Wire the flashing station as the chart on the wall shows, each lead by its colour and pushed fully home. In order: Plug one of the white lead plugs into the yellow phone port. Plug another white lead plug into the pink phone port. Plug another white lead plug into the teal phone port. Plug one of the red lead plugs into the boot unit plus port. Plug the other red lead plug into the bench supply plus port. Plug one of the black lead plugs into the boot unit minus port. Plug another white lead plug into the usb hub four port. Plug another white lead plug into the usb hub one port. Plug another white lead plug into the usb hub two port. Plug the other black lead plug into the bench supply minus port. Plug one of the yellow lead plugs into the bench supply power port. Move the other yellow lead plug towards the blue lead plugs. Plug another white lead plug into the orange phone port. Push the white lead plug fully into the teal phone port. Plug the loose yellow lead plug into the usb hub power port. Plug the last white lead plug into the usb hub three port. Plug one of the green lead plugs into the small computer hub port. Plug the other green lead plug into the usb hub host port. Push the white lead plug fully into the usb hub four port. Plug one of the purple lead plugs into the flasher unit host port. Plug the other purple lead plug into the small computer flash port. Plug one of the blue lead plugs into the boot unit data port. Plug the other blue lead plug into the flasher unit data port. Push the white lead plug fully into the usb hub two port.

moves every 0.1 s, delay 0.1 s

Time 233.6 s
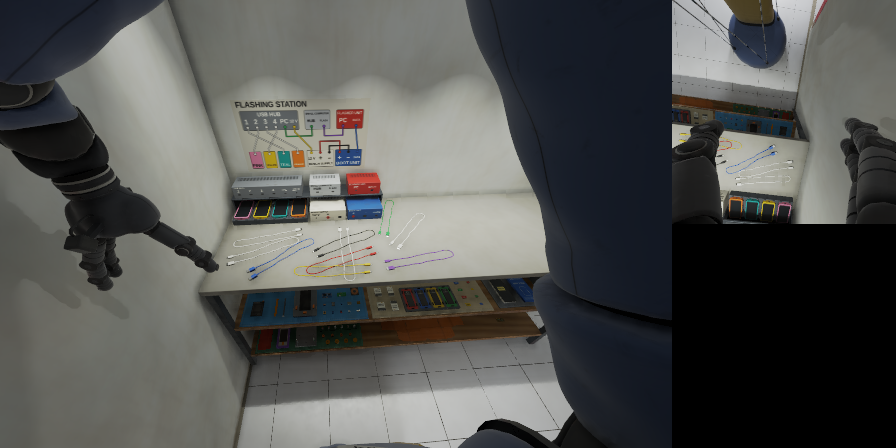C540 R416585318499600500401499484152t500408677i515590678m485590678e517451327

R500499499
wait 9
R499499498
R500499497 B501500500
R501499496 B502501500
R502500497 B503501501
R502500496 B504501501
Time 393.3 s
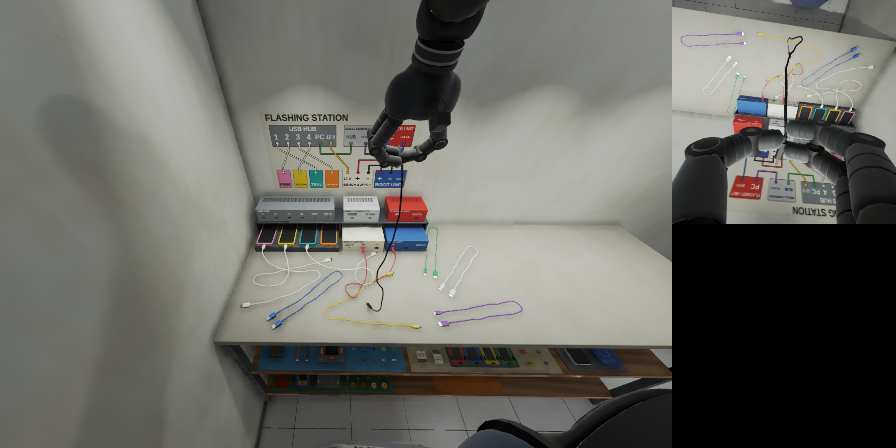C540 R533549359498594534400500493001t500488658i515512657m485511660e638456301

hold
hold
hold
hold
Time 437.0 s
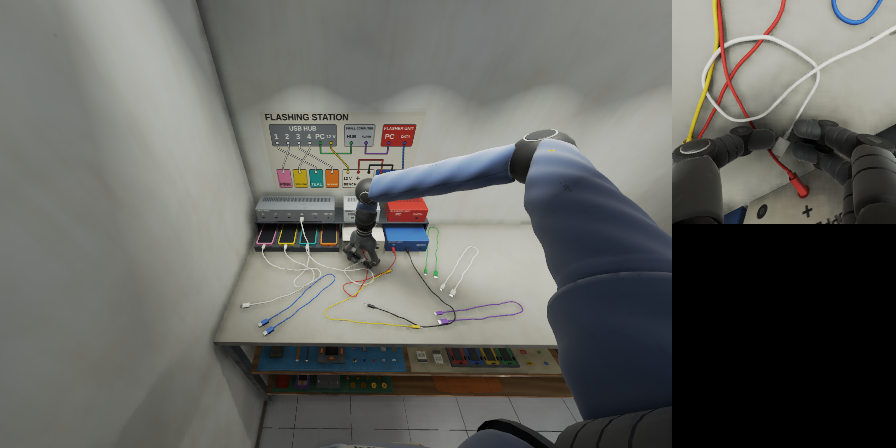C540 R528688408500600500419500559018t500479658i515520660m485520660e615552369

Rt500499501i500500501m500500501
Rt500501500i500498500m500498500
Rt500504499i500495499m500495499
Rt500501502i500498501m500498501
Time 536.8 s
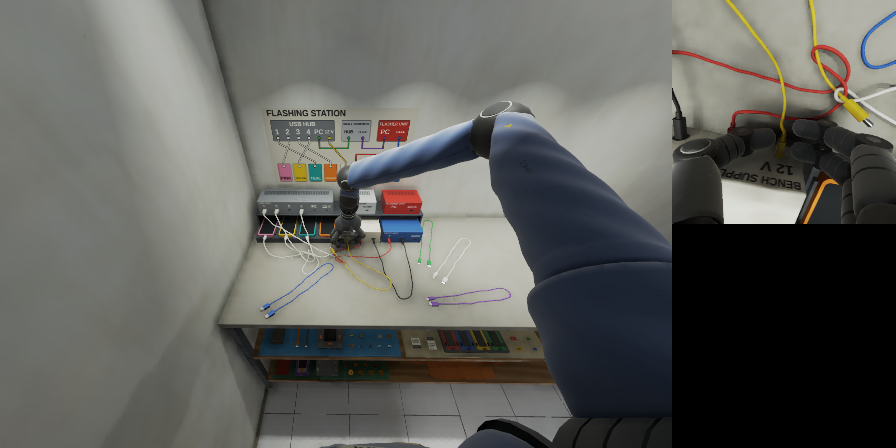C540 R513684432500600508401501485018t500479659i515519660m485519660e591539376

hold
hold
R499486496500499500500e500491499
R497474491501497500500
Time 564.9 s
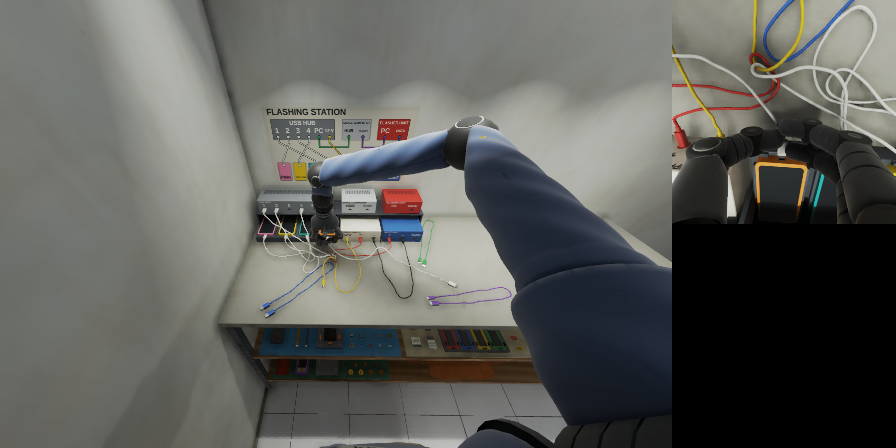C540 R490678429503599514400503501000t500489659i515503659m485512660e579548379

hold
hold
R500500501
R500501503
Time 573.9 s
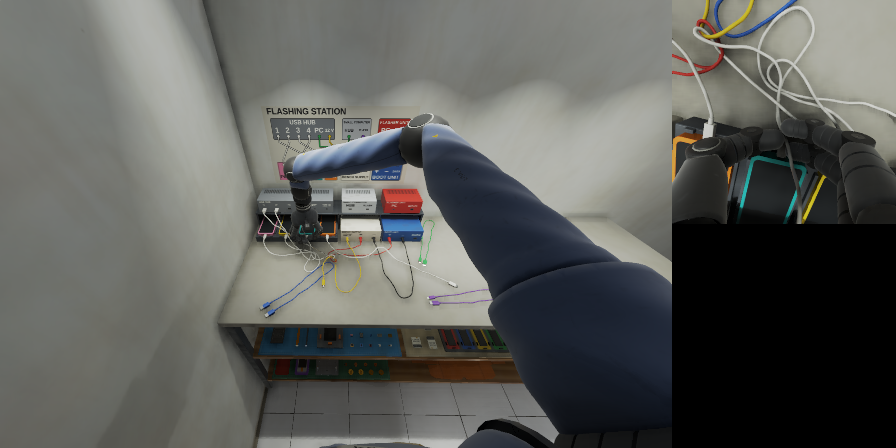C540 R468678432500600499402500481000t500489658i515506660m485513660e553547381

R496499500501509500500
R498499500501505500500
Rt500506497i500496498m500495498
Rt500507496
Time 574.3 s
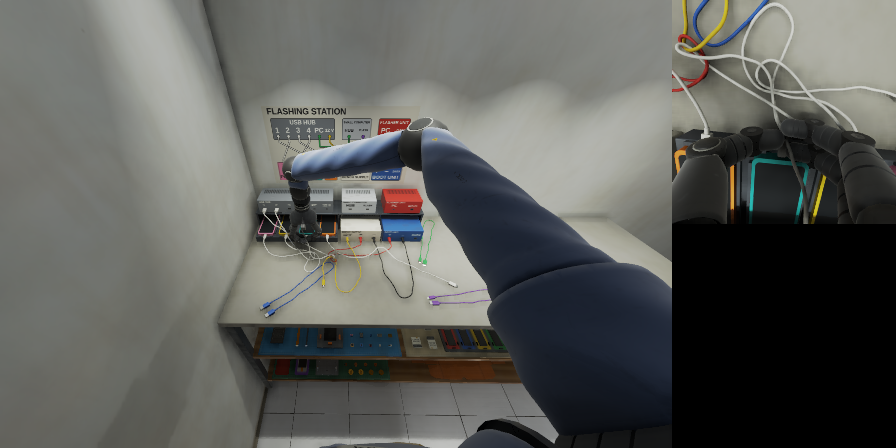C540 R467678432500600500400500495000t500489658i515506660m485513660e553549381

Ri500495497m500493497
Rt500508495i500494496m500492496
Rt500509494i500493496
R499499501
R499499502
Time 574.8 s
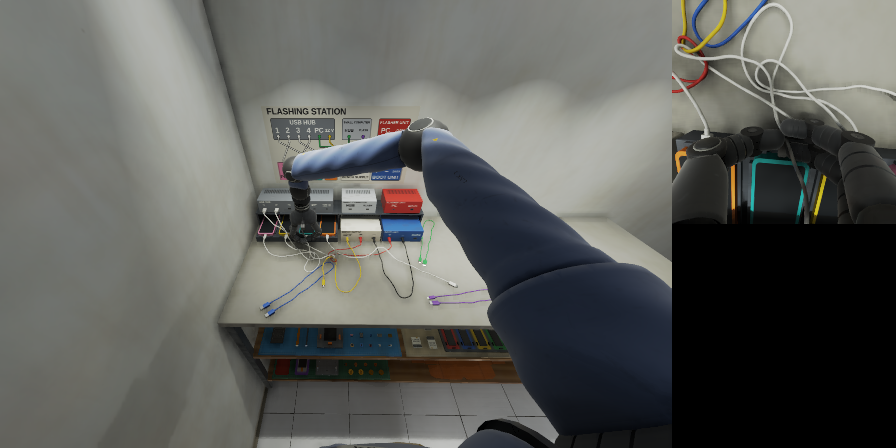C540 R467678432500600500400500496000t500489658i515505660m485513660e553549381

R500498504
R500498504m500491496
R499499504
R500499505
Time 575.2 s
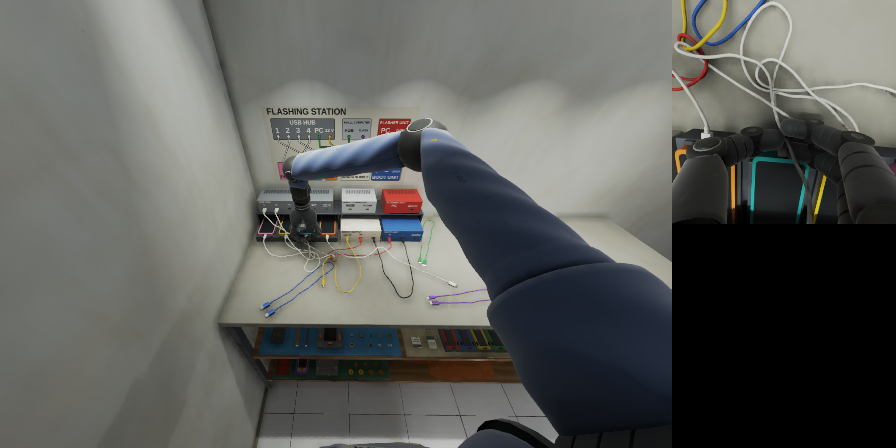C540 R467678433500600500400500496000t500489659i515505660m485513660e552549381

R500498506
R499499499
R500499499
hold
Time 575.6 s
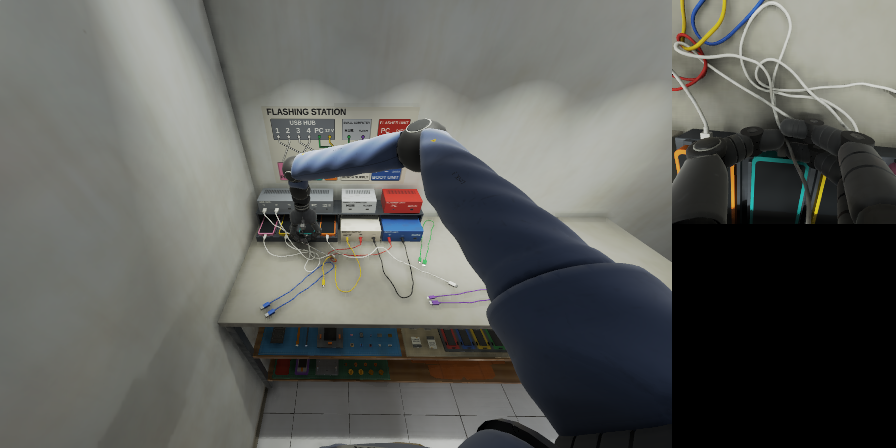C540 R467678433500600500400500496000t500489659i515505660m485513660e552550381

hold
hold
hold
hold
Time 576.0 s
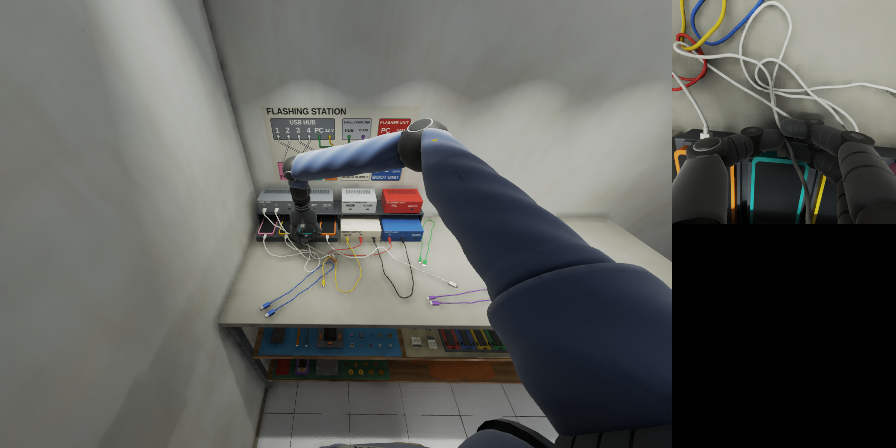C540 R467678433500600500400500496000t500489659i515505660m485513660e553549381

hold
Rt500505496i500499497m500496497
Rt500495500i500509500m500503499
Rt500488502i500515500m500508500
R500498500t500487501i500516501m500509501
Rt500490501i500510501
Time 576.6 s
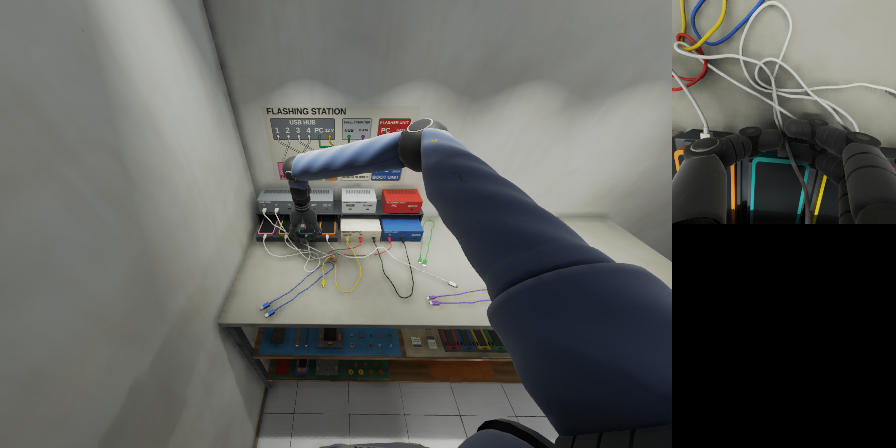C540 R467678433500600500400500496006t500485658i515512659m485516659e553549381

Rt500497499i500504500m500503500
hold
hold
Rt500501500
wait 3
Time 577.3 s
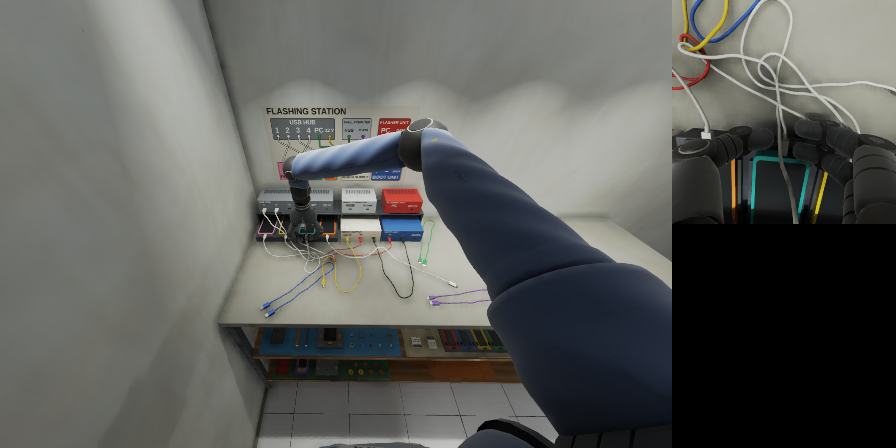C540 R467678433500600500400500496022t500477659i515522660m485522660e553549381

R499487495
R499475488
R500470474500498500500
R503474462499494499500
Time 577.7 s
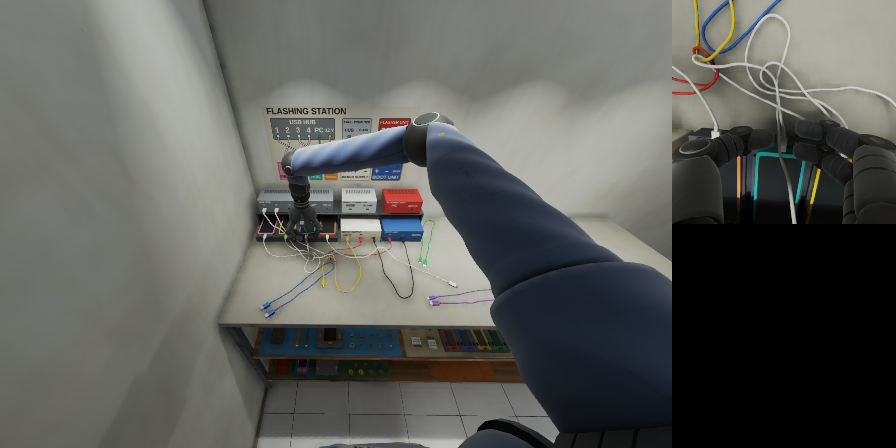C540 R467671429500600500400500495022t500477659i515522660m485522660e555546380

R507480459499481499500e517480498
R510487462499467500500t500499500i500501500e517477497
R513491468499461500500
R513494472499459500500
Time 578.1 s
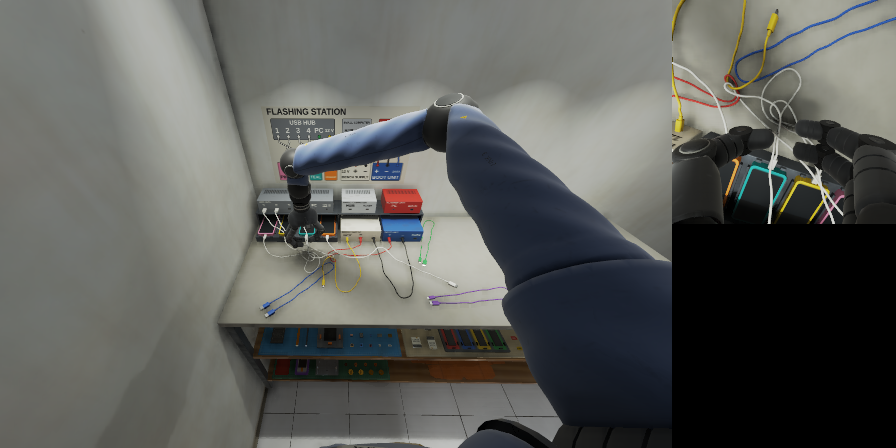C540 R470664413500600501408500461023t500477659i515522660m485522660e564536380

R513495474499458499500
R512497476499458499500e506484497
R511499477499459500500e506483496
R510500478499459500500
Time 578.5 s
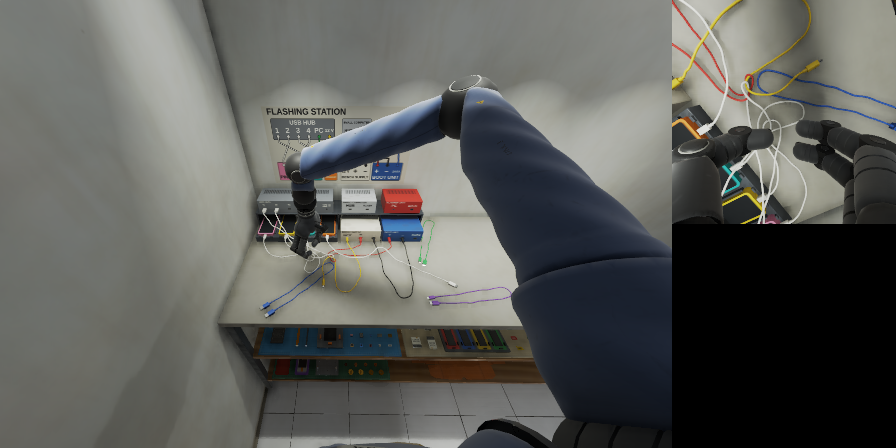C540 R476663402500600500450500414023t500476659i515523660m485522660e569528378

R510502479499459500500
R508502481499459500500
R508503481499459500500e500487497
R508503481500458500500
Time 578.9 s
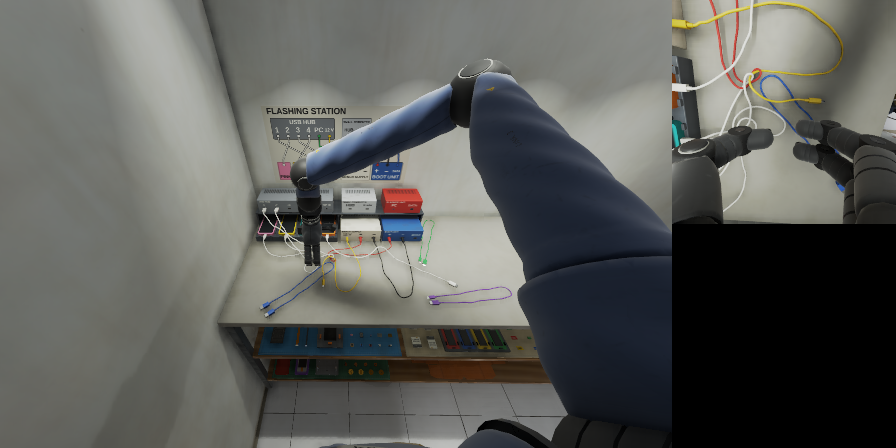C540 R480664394500600499510499401023t500476659i515523660m485522660e571522377

R508503481500458500500
R508504482500459500500
R508506484500459500500
R507510487499459500500e505508502
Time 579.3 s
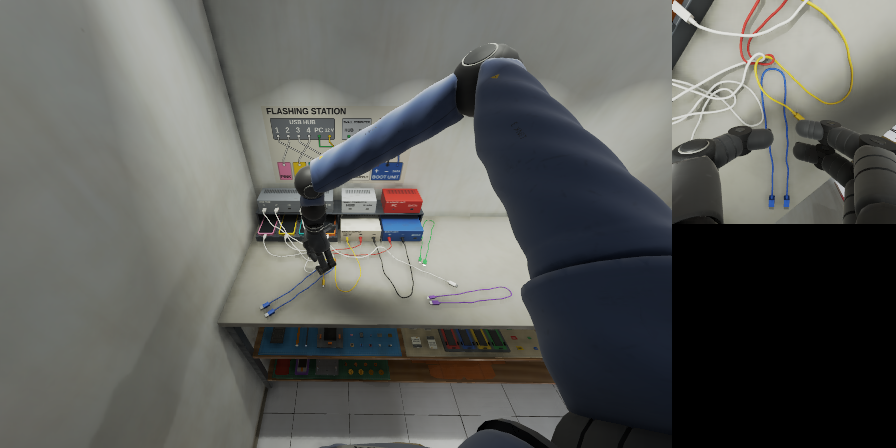C540 R484666386500600500568500427023t500476659i515523660m485522660e571516375

R506512492499460500500e505513503
R506515495500463500500e506518504
R504514498500468500500e508521504
R503513499500474500500e504515503
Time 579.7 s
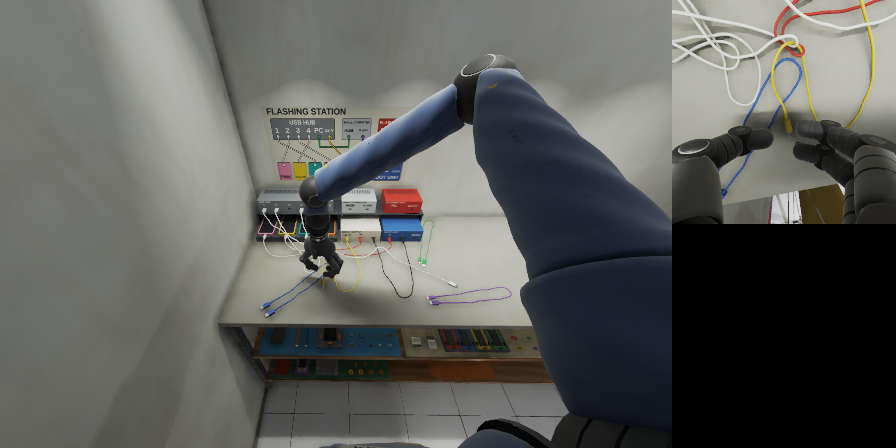C540 R487672383500600499597499477023t500476659i515523660m485522660e573520376

R502510499500481500500e500508502
R501505500500486500500
hold
R500500499501498500500
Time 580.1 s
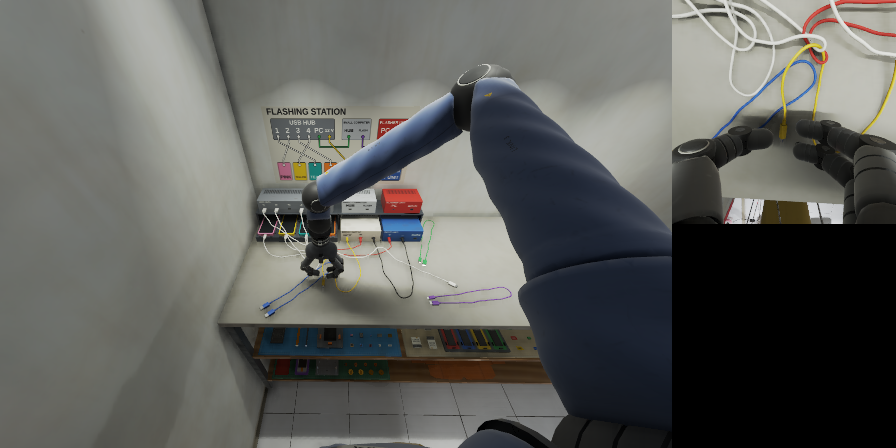C540 R488677383501600499600499504023t500476659i515523660m485522660e573524377

R499499499
hold
hold
hold
R499504496t500501500m500499500
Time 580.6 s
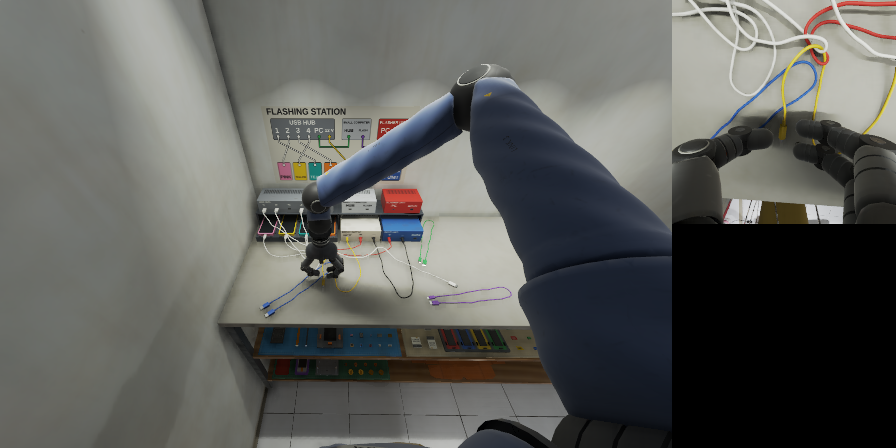C540 R488677383500600500600500504023t500476659i515523660m485522660e573524377

R500509493t500505498i500497499m500497499
R500512492t500502500i500499500m500499500
R499513492t500504498i500496499m500496498e505520503
R499513494t500500501i500499501m500499501e510530504
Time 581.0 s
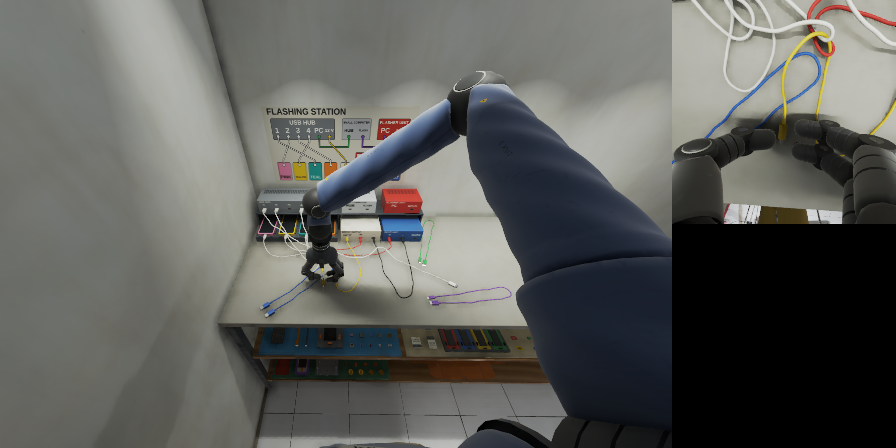C540 R488681381500600500600500504019t500479658i515521659m485520660e573526378

R500513498t500501500i500498500m500498500e508524503
R500509504t500499501i500500501m500501501e502515502
R499505508e500507501
R499501510
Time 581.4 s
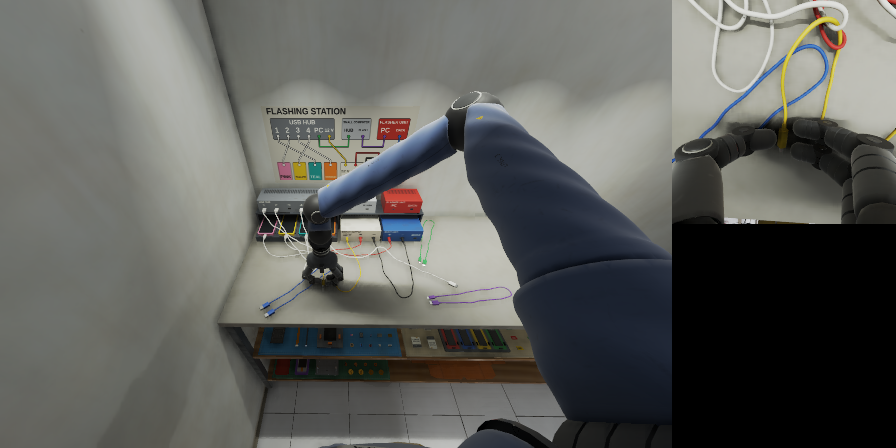C540 R488686382500600500600500504017t500480658i515520660m485519660e575536379

R500500509500500500500
hold
hold
R499499499
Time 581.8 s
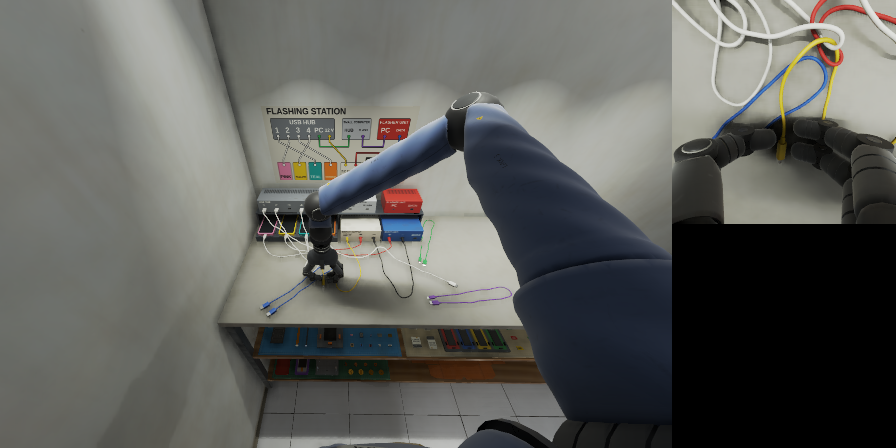C540 R489687385500600499600500504018t500479658i515520660m485519660e575536379

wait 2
Rt500499501
R499499499500501500500
R500499499500503500500
R500499499500504500500t500505500i500495500m500495500
hold
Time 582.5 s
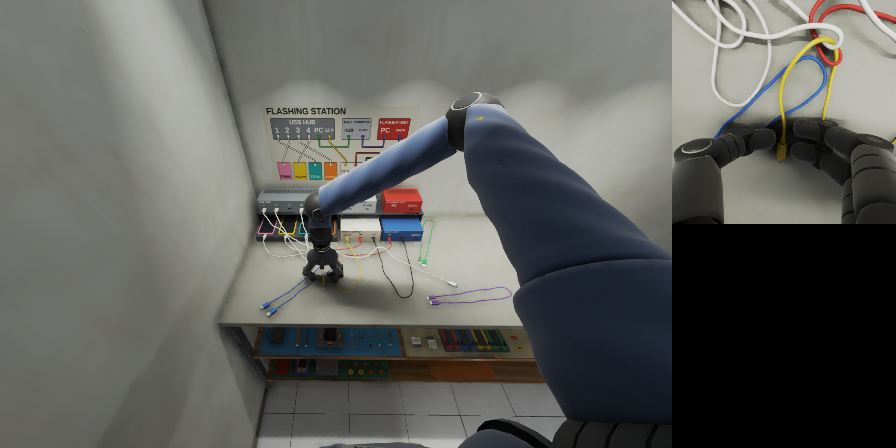C540 R489686385500600499600500502018t500479659i515520660m485519660e575536379

Ri500495500m500495500
Rt500504500i500495500m500495500
Ri500495500m500495500
Rt500503500i500495500m500495500
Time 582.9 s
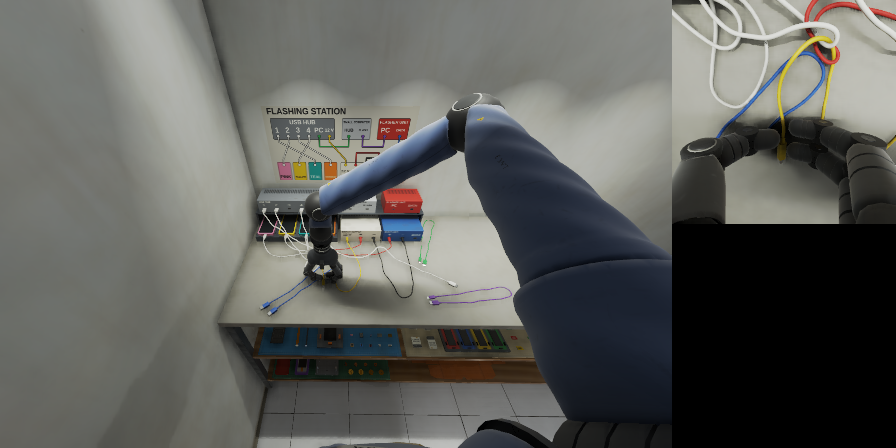C540 R489687385500600499600500500007t500484659i515514660m485514660e575536379

Rt500501500i500495500m500499500
Rt500499500i500495500m500501500
Ri500494499
Ri500494499
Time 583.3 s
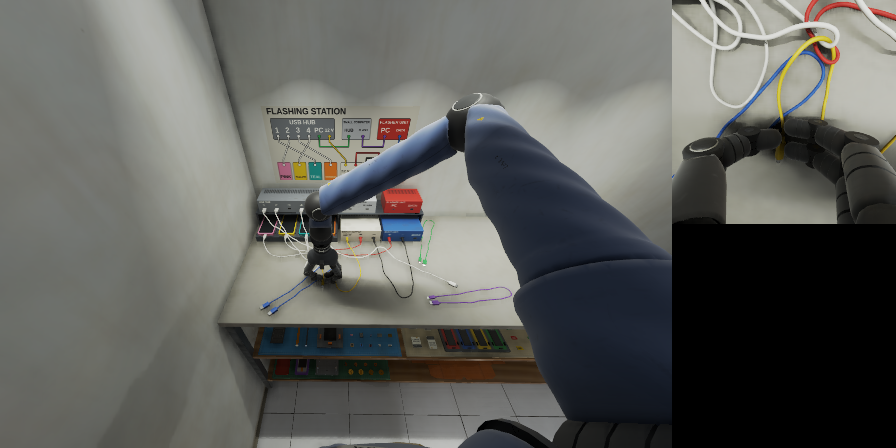C540 R489686385500600499600500500002t500485659i515509661m485512661e575536379

Rt500503498i500498498m500497498
Rt500504498m500496498
hold
hold
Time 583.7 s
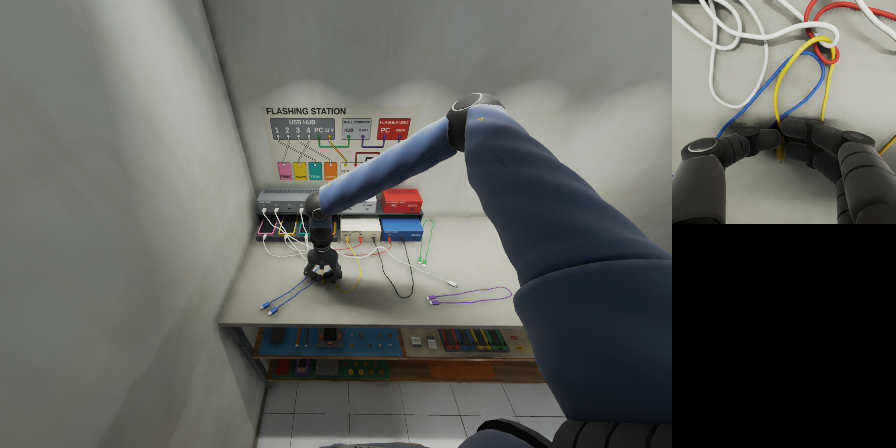C540 R489687385500600499600500500001t500486658i515506660m485511660e575536379

Rt500503499
Ri500498499
hold
R500498499
R500491501500506500500
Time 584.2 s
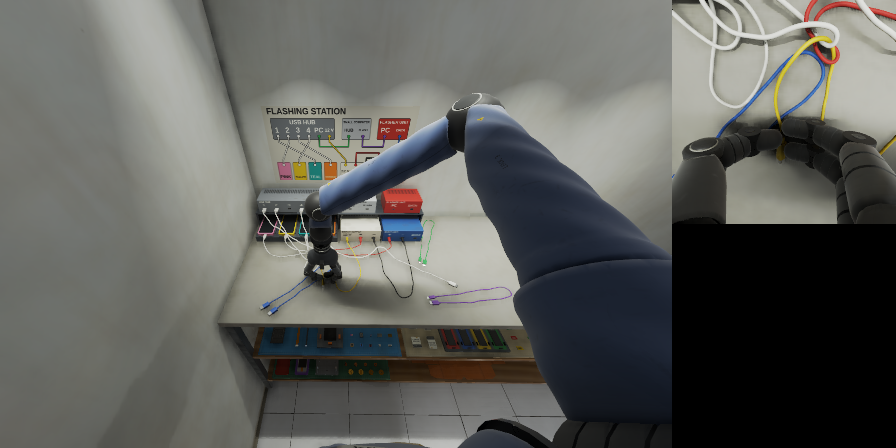C540 R489687385500600499600500500000t500486658i515507660m485511660e575536379

R501483504500513500500
R503474507500519499500m500497499
R504468508500524499500t500504499i500497499
R504465509500527500500t500504498m500496499e513485495
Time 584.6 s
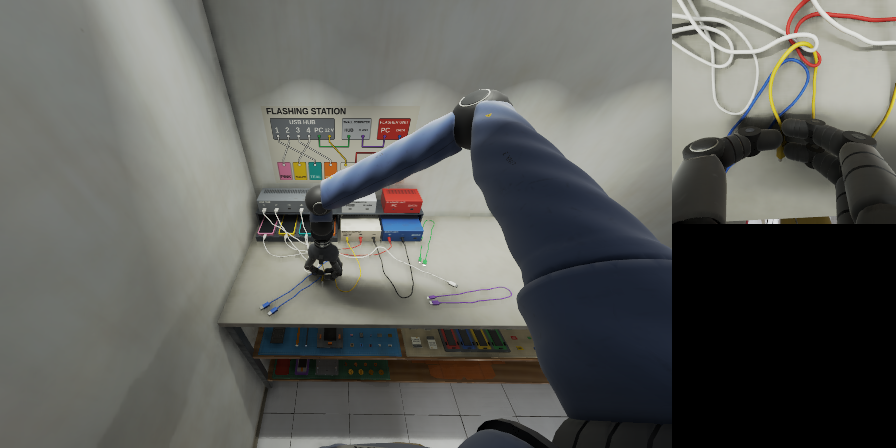C540 R490680387500600499598500482000t500486658i515507660m485511660e578533378

R503464510500528500500t500505497i500496498m500496498e513484495
R503463511500528499500t500505497m500495498e512488496
R503463511500528499500t500506497i500496498m500494498e510490496
R503464510500528499500i500495497m500494497e510487495
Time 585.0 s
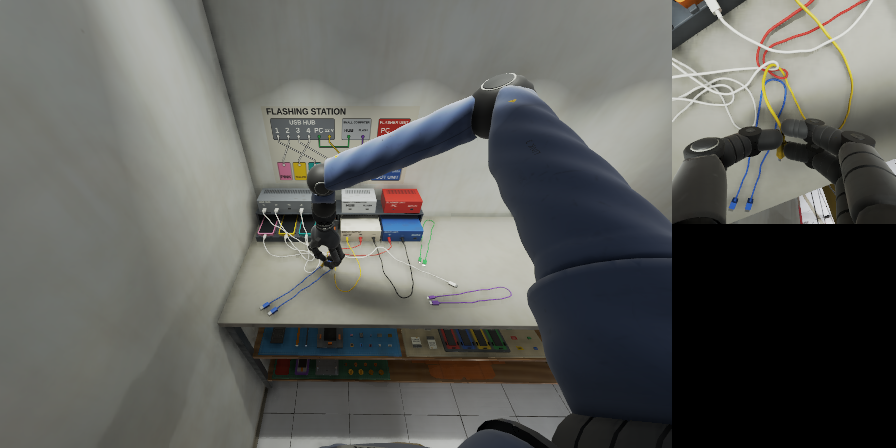C540 R491665392500600500582500443000t500487659i515506660m485511660e585527376

R504464510500528499500t500507496
R503463510500528500500t500508496i500495497m500493497
R501463511500528500500t500508495i500495497
R501465511500528499500m500492496
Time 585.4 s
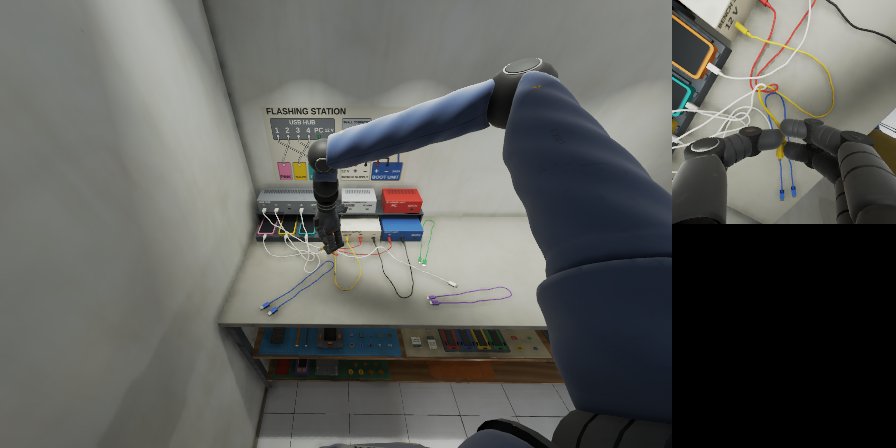C540 R493649397500600500551500414000t500487659i515505659m485510660e590521373

R500465513500528499500t500509495i500494497e500485496
R499465513500528499500e495471493
R499465512500528499500t500510494m500491496e494472493
R499465512500529499500i500493496e495474492
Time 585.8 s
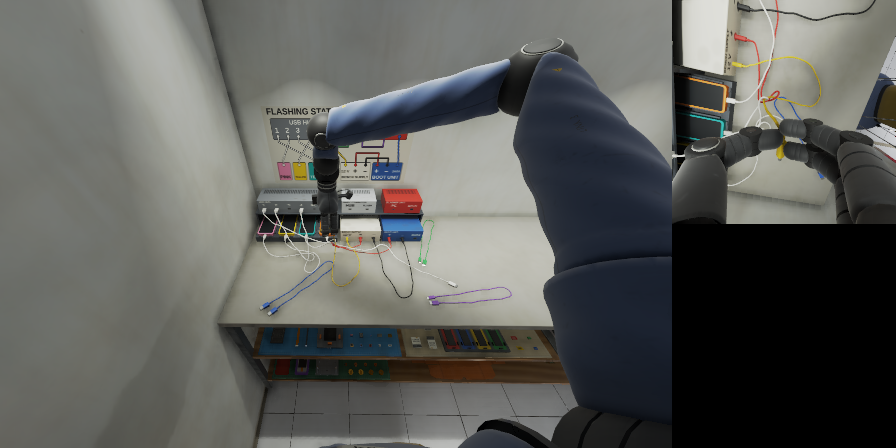C540 R494634403500600499510499400000t500487659i515504660m485510660e590512370

R499465513500529500500e494473491
R499464513500528500500e494476492
R499465513501528499500e492474491
R499470513501529499500e491481494
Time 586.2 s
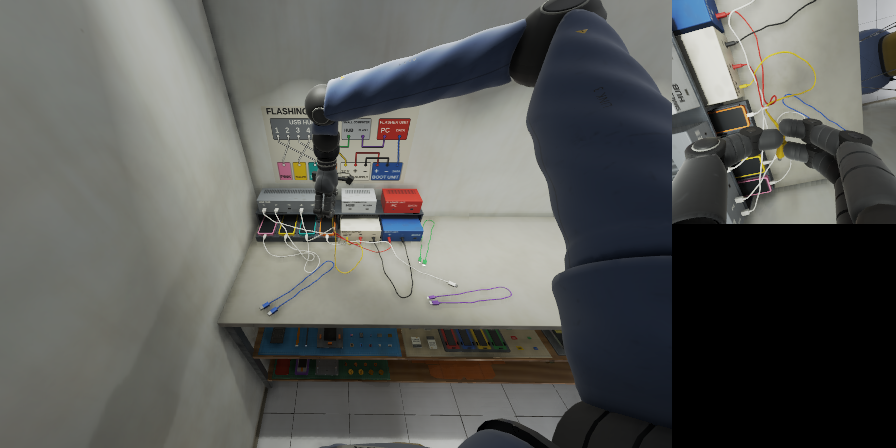C540 R494619409500600499466499406000t500488659i515503660m485510660e588500367

R498477515500531499500e493494499
R498494517500531500500t500510494m500491496e493509506
R497512518500529500500e492519510
R496526518500527500500e490526513
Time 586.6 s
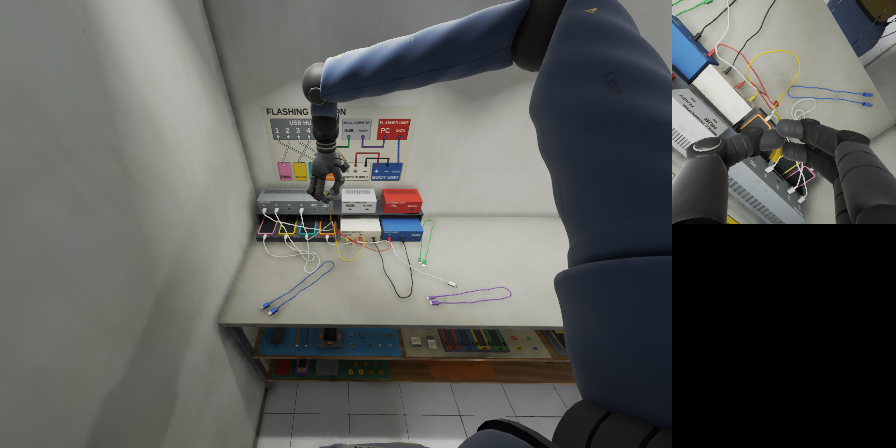C540 R493611417500600500428500431000t500489659i515501658m485509660e585496366

R495534517501525499500e490530514
R496537516501523499500e490532514
R496538516501522500500e491533513
R496537518501521500500e490533512
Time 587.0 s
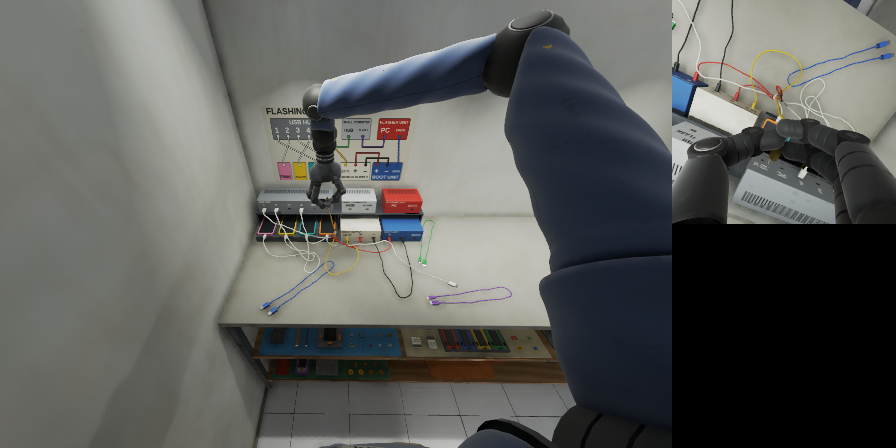C540 R492625425501600499407500464000t500490659i515501658m485509660e581508371

R496537520501519500500e487534512
R496536523501515500500e485533511
R496533525502511500500e484529509
R496528524502506500500e483524507
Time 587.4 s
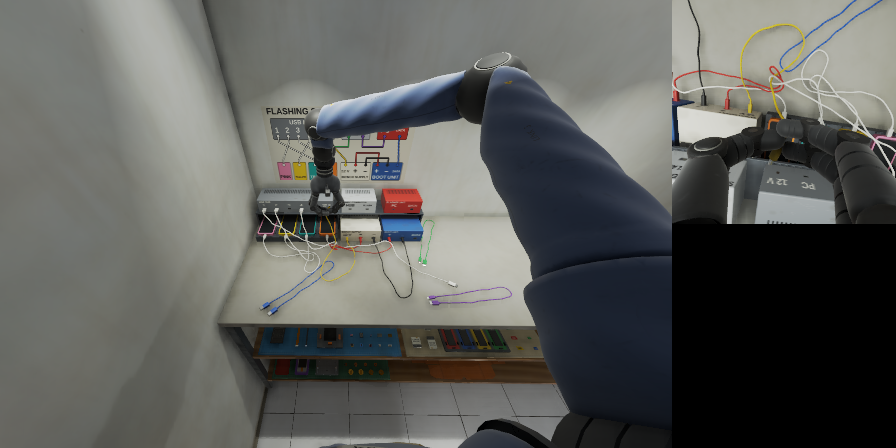C540 R491642434501600499400501492000t500490659i515501658m485509660e575521376

R498522521e483520506
R498514515501500500500
R498508510
R499503504t500508495i500497498m500492496
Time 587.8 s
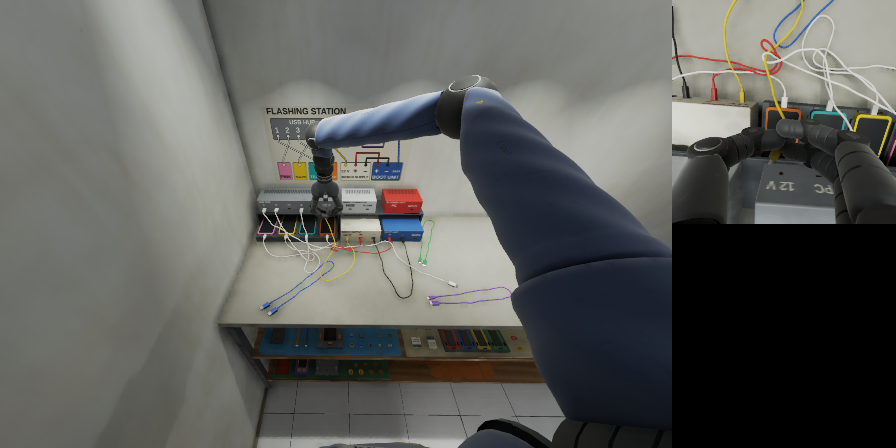C540 R490653443501600499400501498000t500490659i515501658m485509660e568529378

Rt500505497i500499500m500494498
Rt500504497m500495498
Ri500499500
R499499499501499500500
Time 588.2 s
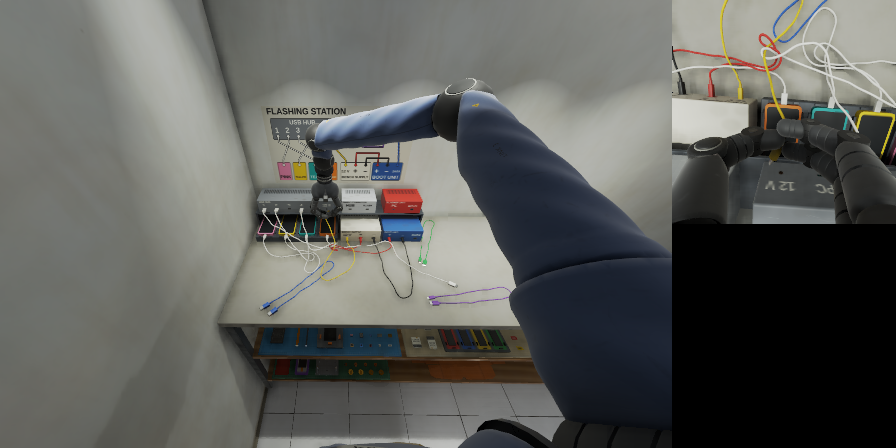C540 R490654445501600500400501498000t500489659i515501659m485508660e567530378

R499500501500494500500
R500500502499489500500
R500500502499487500500
R500500502499486500500t500505497
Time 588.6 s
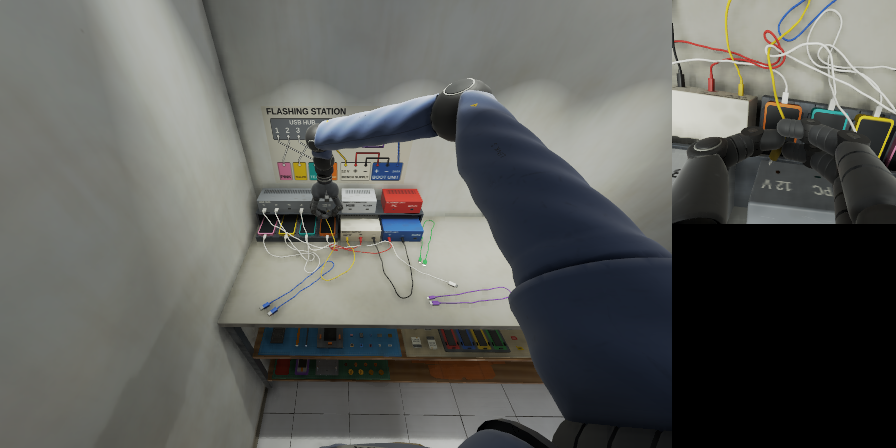C540 R490654446501600499401500489000t500489659i515501659m485508660e567530378

R499500501499485500500t500506496i500498499m500494497
R499500501499485500500t500507495i500497498m500493496
R500500502499487500500t500508495i500496498
R500500501499490499500t500509494i500496497m500492495e488499500
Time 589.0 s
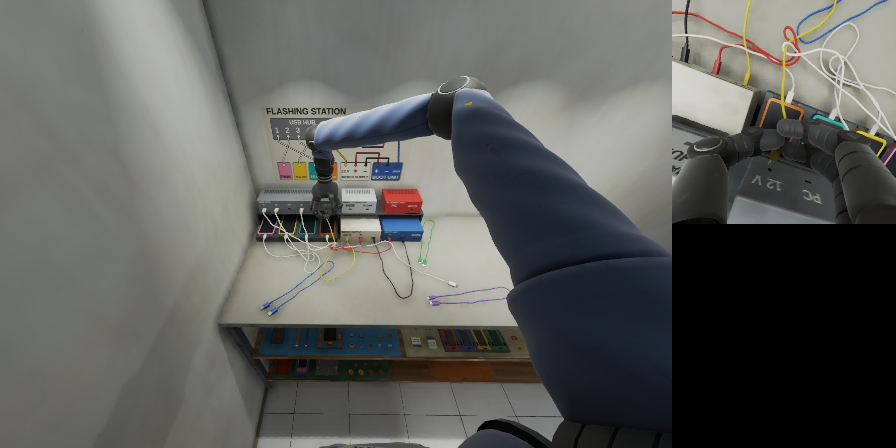C540 R490655447501600498405500468000t500489659i515501659m485508660e564529378

R500500500500494499500t500508495i500497498m500492496
R499499499t500505497i500499500m500495498
hold
hold
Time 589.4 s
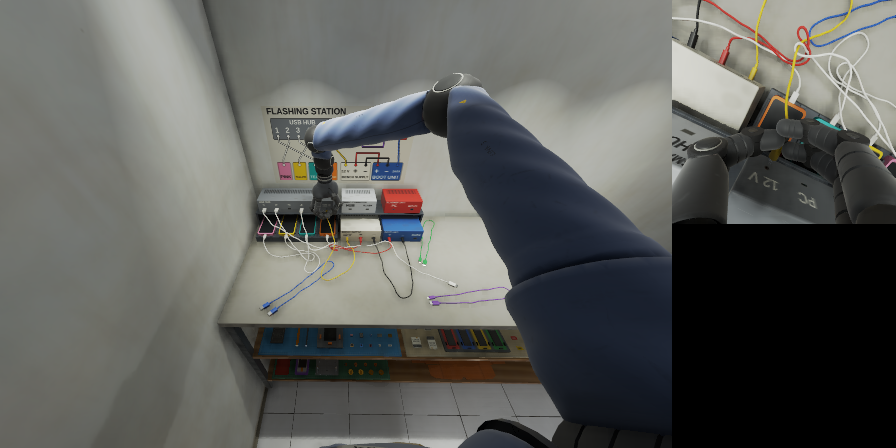C540 R490656448502600497409500458000t500489659i515501658m485508660e562527378

R500499502
R500500505i500499499
R499501505500500501500
R498501503
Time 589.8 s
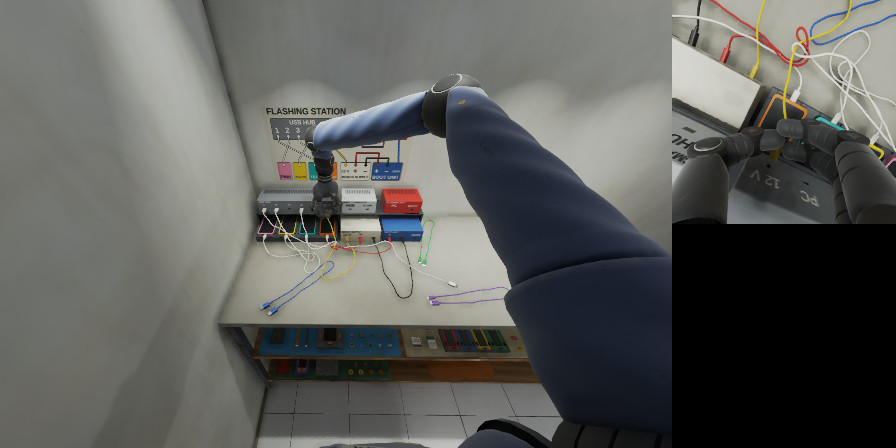C540 R490656449502600497409500458000t500489659i515501659m485508661e561528378

R499500501
R499499501
hold
R500498501
